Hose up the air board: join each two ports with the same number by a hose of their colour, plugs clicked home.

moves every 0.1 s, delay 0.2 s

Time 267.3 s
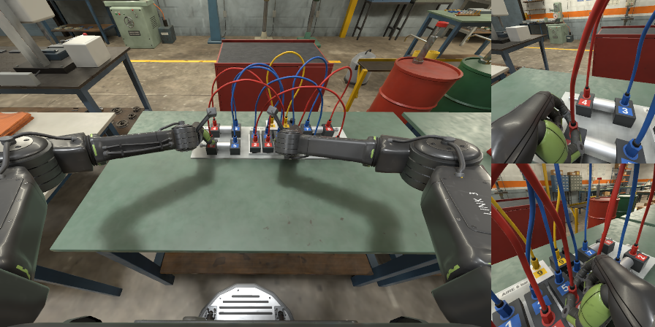C549 R535618387469578555582493557003t519533607i519557608m507545563r490543555l478542551e590564306 L468619385543583536557506418003t520467607i518442608m506454562r490457556l478458551e404561302 E500549

R501501499t499502498i500502498m500498508r500498507l501498506 L502501499500500500500t500502500i500498500
R502499500t498496500i497507500m500500506r500498508l501498507 L502500498t500505501i499496500
R502498500501500500500t497495500i493508500m500501505r500499503 L502499498t499506501i499493500m500501503r500501502l500501501
Rt498494500i496506500m499501506r500500502l500499503 Lt498503500i499494500m500502507r501503503l501503503
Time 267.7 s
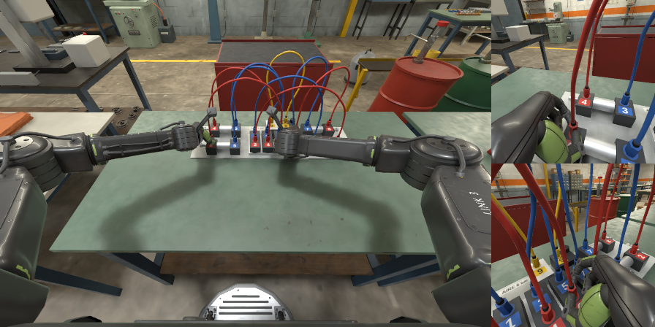C549 R534618387469578554582493557004t519533606i520561607m507543569r490541562l479540557e590564306 L469619384543583536557505418007t520469607i518440608m506454562r490457556l478458551e404561301 E500549

Rt500498500i497504500m499501507r500500502 Lt498500499i500497500m500502507r500502506l500501504
Ri498502500 Lm500501507r500501504l500501503
Rm500502504 Lt499499499m500500505l500499504
Rt500501500i498499500r500500501 Lr500500502l501501504
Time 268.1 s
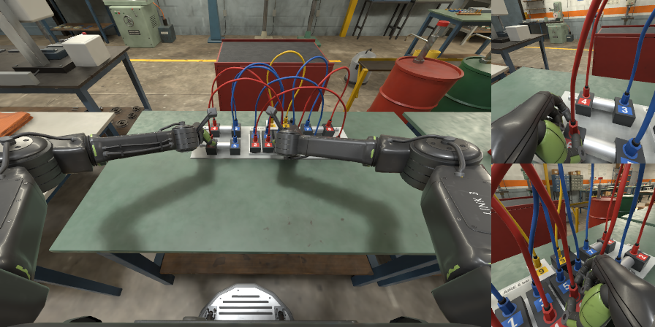C549 R534618386469578554582493557011t518528606i517567608m506542574r490540565l478539560e590564305 L469619384543583536557506418011t518472607i518435608m506457571r490460561l478460555e404561301 E500549

Rm500503503 L502498499r500500502l501501504
L503498499t500499500m500500501r500500502
Ri499498500 Lr500500502
Ri499498499m500503502 Lr500500502
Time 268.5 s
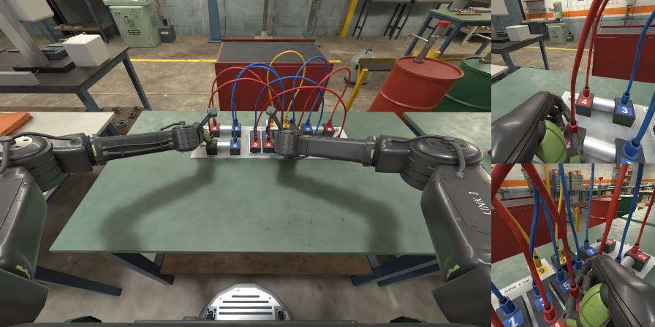C549 R534618386469578554582493557011t517529606i517567608m506543575r490540566l478539560e591564305 L469619384543583536557506418010t518471606i518435608m506457573r490460564l479461559e404561301 E500549

Ri499498499 Lr500500502
Ri499498499
Rm500502502
R506498500 L501497499
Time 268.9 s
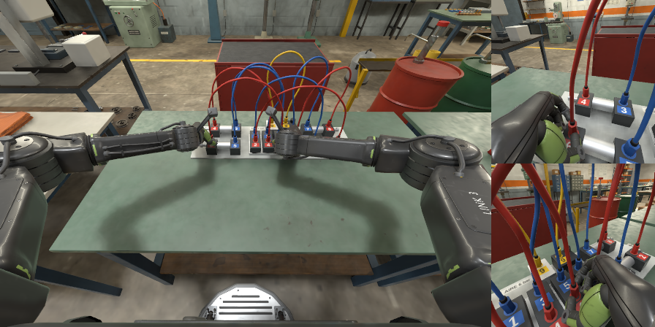C549 R533618386469578554582493557010t517529606i517565608m506543575r490540566l478539560e591564305 L469619384543583536557506418010t518471607i518435608m506457574r490460566l479461560e404561301 E500549

R504489501i499500500m500502501 L502489500e500491501
R502480502i500500501 L502481500
R501483501 L503485499
R500491500m499500500 L501493499
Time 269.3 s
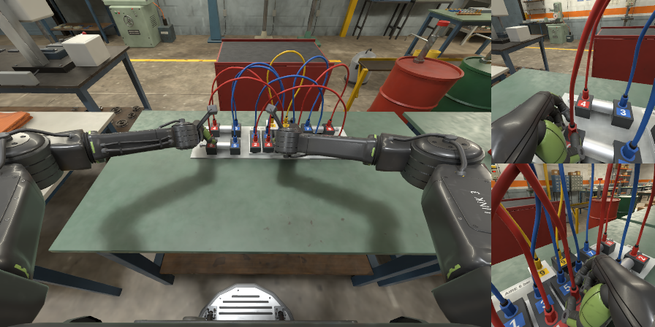C549 R533613387469578555582493557010t517529606i517565608m506545576r490540566l478539560e590562305 L469613384543583536557506418010t518471607i518435608m506457574r490460566l479461560e403557301 E500549

Ri500500499
Rt500505500i501494499m500499499 Lt500496500i500505500
Lt500495500
Li501505500
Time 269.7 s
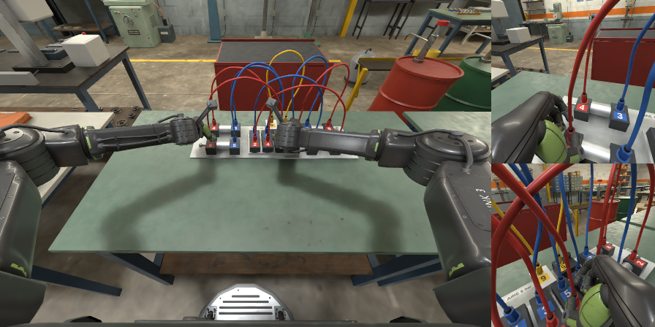C549 R533612387469578555582493557006t517532606i518562608m506544575r490540566l478539560e590561306 L469613384543583536557506418006t518469607i518437608m506457574r490460566l479461560e403557301 E500549

hold
Rt500501500 Li500502500
Rt500499499i500498499m500499499 Lt500502499i500502499
Rt501504497i501494497m500499497r500500497l501501498 Lt500498498i500505498m500500499r500500499l500500499
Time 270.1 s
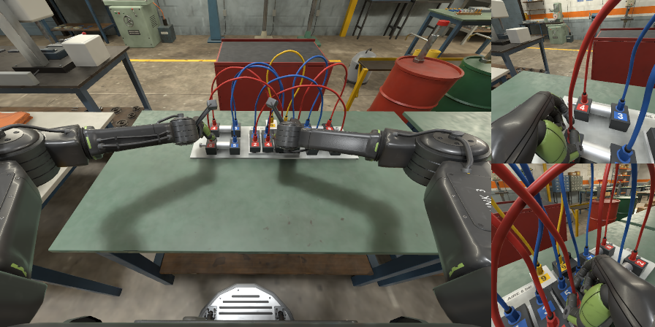C549 R533612387469578555582493557002t517534607i519559607m506544575r490540566l478539560e590561306 L469613384543583536557506418002t518465607i519441608m506457574r490460566l479461560e403557301 E500549

Rt501509495i502489495m500500497 Lt500500499i500502499m500499500r500499500l501500500
Rt501510495m500500497r500500497l501501497 Lt500495498i501505498m500500499r500500498l500500499
R500503499t500500501i499504502m500500502r500500502l500500502 L500502499t500500501i500498501m500500501r500500501l500500501
R500506499499501500500m500500503r500500502l500500502 L500506499i500497501
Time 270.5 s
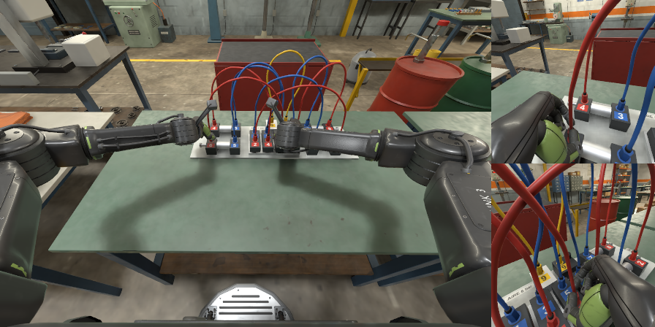C549 R533612387469578555582493557000t518536605i519555606m506544571r490540563l479540557e590561306 L469613384543583536557506418000t518464605i519444607m506457573r490460565l479461559e403557301 E500549

R501508498t499499501i498505502 L500507499i499496502r500500501
R501506498500500499500t499500501i499500501r500500501l500500501 L500506499t499500501i499500500
R501508498t500504499i501495498m500500499r500500499l500500499 L500508499500500501500t500496499i501506498m500500498r500500498l500500498
R500510498499500499500t500508496i502490495m500500497r500500497l500500497 L501510499t500492496i502510495m500500497r500500497l501500497
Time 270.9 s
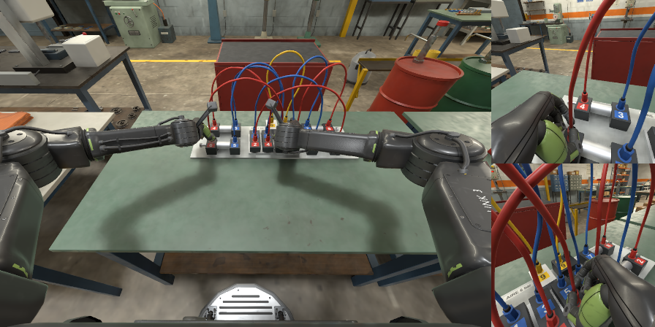C549 R534613388469578555582493556000t519537605i518559608m506543574r490540565l479540559e590562306 L469614385543582537557506418000t518463605i518442607m506457574r490460566l478461560e404558302 E500549

R500514499498500499500t500510495i502489494m500500497 L501514499499500501500t500490496i502511495m500500497r500500497
R500518499m500500497r500500497l501500498 L500518499498500501500m500500497r500500497l501499497
R500521499m500500497r500500497l501501498 L499520499m500500497r500500497
R500520500498500500500m500500497l501501498 L499522499497500501500m500500497r500500497l501500498
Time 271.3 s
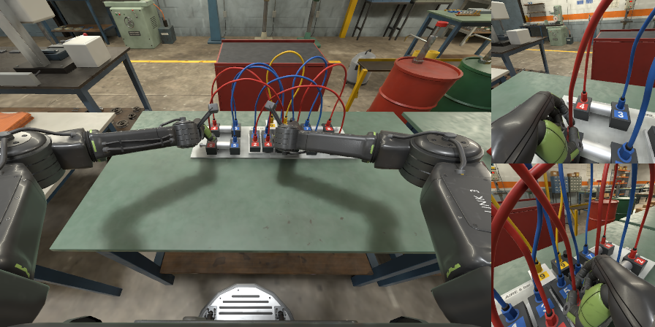C549 R533615388470578555582492556000t520538604i519557606m506544570r490540562l479540556e589563308 L470616386542583537557507418000t519462604i519443606m506457570r490460562l479460556e404559303 E500549

Rm500500497r500500497l500500498 L500520499m500500497r500500497l500500498
R500520500m500500497l500500498
Rm500500497r500501497l500500498 Lm500500497r500499497l500500498
hold
R500519500m500501498l500501498 L500519499m500499497l500499498
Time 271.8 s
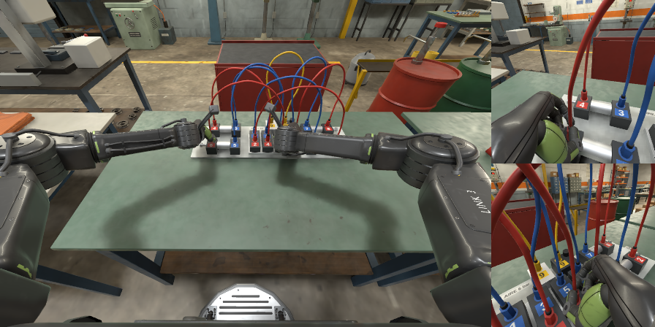C549 R534615389470578556582492556000t520538603i519557605m506544565r491541558l479540553e589564308 L470616387542583537557508418000t520462604i519443606m506457565r490459558l479460553e405560304 E500549

R500515500m500501498r499501499 L499515499
R501509500t499509497i502490497 L499509499498500499500r500499499
R501504500499500501500t498506499i501493498m500500501r500500501l500500501 L499504500t499495498i501507497m500500502r500499501l500500501e498497499
R502499500t498499501i500501500m500500506l501499504 L498498499499500499500t499502501i499500500m500500506r500501502l501502503
R500495497t497491502i498509501r500499505l501498507 L496495497t498509502i498491501m500499508r500501506l500501505
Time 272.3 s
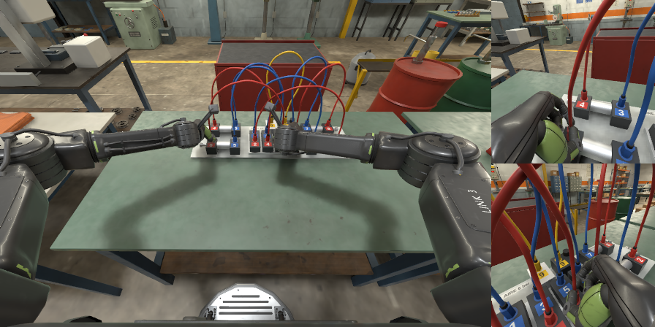C549 R534615388470578554582492556000t520538604i519557606m506545563r490542557l478541551e589563307 L470616386543583536557506418000t519462604i519443606m506456563r490459557l478459552e404559303 E500549

R499492493t497490502i498510501m500499506r500499505l500499504 L493491494t498510502i498489501m500501509
R496486486t498490502i498510501m500500503 L489486489501500500500t498510502l500500502
R495481480t499496501i499506501m500499505r500500502l500500502 L486481485t499504501i499497500r500500502l500500502
R497479474t500499500r500500502 L483478480r500500502
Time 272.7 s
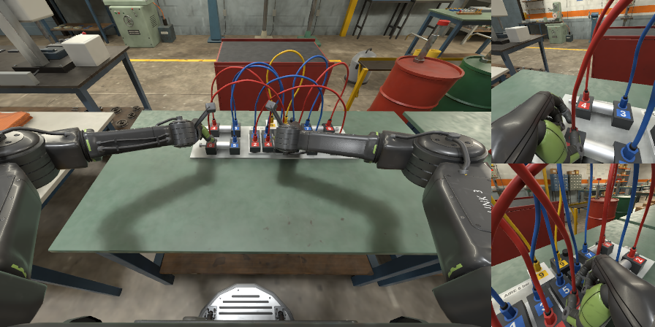C549 R533613385470578554582493556011t517529606i518565607m506544570r490540562l478540557e591561305 L467614383543583536557506418011t518471606i517434608m506456573r491460562l478460556e400557299 E500549

R499478470t500501500m500500502r500500502 L481476475t500499500i500501500l500500502
R502478464i500498500r500500502e515487493 L481477469r500500502e475487478
R505478460t500495500i500504500r500500502l500499501e517488491 L482479465t500505500i500495500l501500501e474487474
R513484459500500501500t498485505i498513505e522491486 L486486461t498514505i498485505e479494475
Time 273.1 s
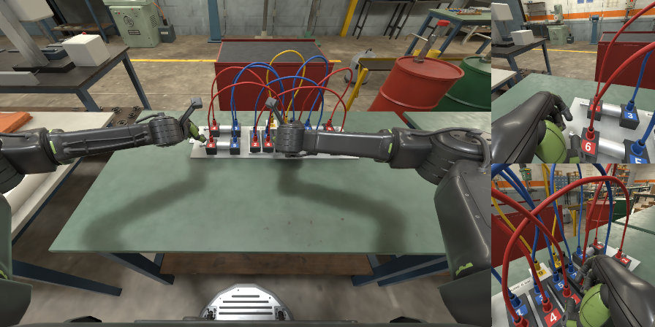C549 R532604373470578555582493556015t517527607i517570608m506543574r490540564l478540559e596557303 L459604374543582536557506418013t517473607i517433608m506457575r491460564l478461559e390552290 E500549

R521491459 L491492458t498514505e482498477
R529498461i499507503 L497497458e485500480
R531501464 L500501460e487502482
R527502470 L501503466e490503486
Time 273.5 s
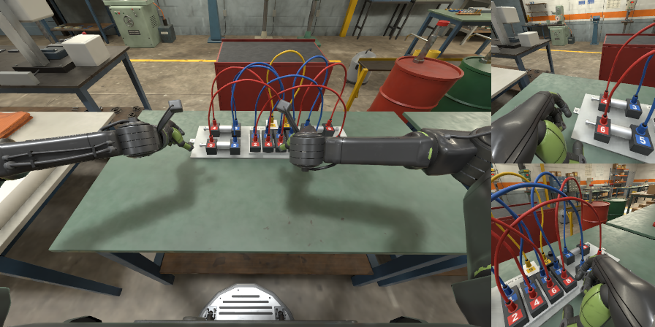C549 R539599356469578555582493556034t515514611i515581613m506544574r490540566l478539560e608554295 L454599357543582537557506418033t515486611i515419612m506457575r491460566l479461559e381550280 E500549

R520501478 L501500475
R511500488 L501500486
R504501496 L500501495
hold
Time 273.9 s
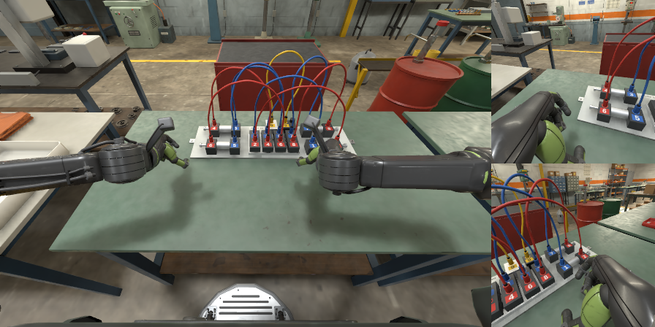C549 R549599345469578555582494556036t515512612i515581613m506544574r490540566l478539560e616554287 L454600344543583536557506418035t515488612i515419613m506457575r491460566l479461559e378551276 E500549

hold
hold
hold
hold
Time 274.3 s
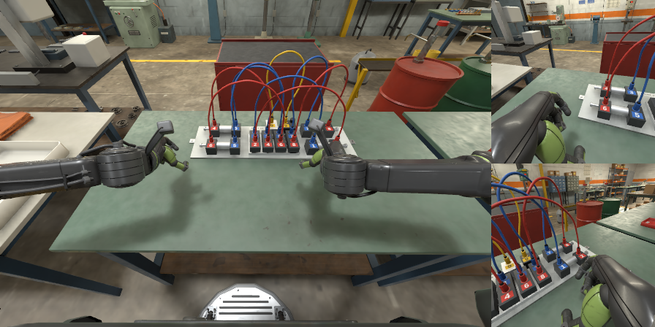C549 R550599345469578554582494556036t515512612i515581613m506544574r490540566l478539560e617554286 L454600344543583536557506418035t515488612i515419613m506457575r491460566l479461559e378551275 E500549

L499499499
R500499499
hold
hold
hold
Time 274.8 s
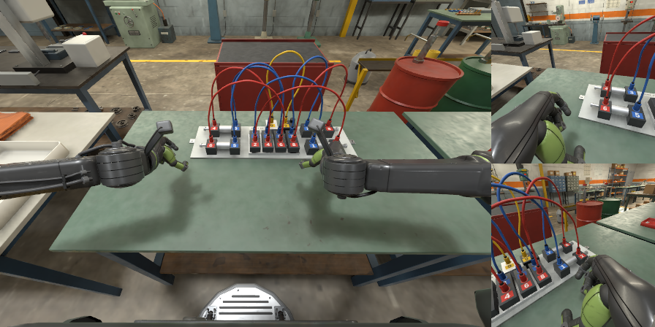C549 R550599344469578554582494556036t515512612i515581613m506544574r490540566l478539560e617554286 L454600344543583536557506418035t515488612i515419613m506457575r491460566l479461559e378551275 E500549

hold
hold
hold
hold
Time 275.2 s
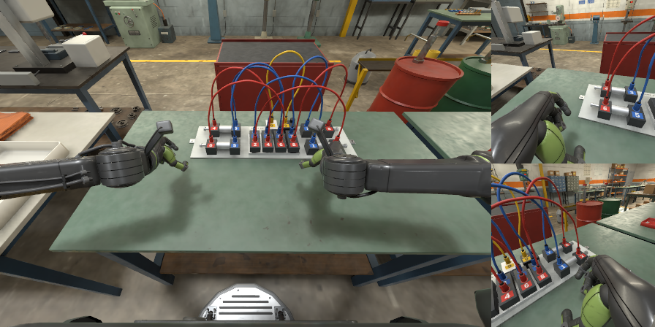C549 R550599344469578554582494556036t515512612i515581613m506544574r490540566l478539560e617554286 L454600344543583536557506418035t515488612i515419613m506457575r491460566l479461559e378551275 E500549

hold
hold
hold
hold
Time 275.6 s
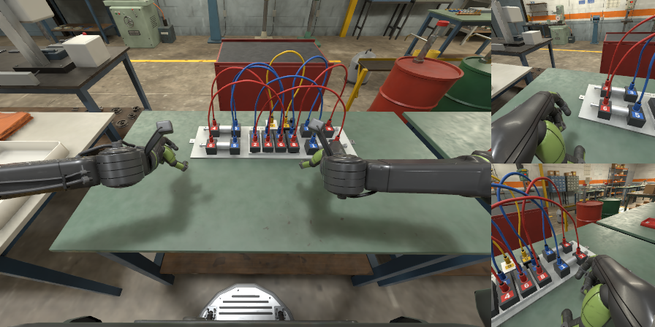C549 R550599344469578554582494556036t515512612i515581613m506544574r490540566l478539560e617554286 L454600344543583536557506418035t515488612i515419613m506457575r491460566l479461559e378551275 E500549

done
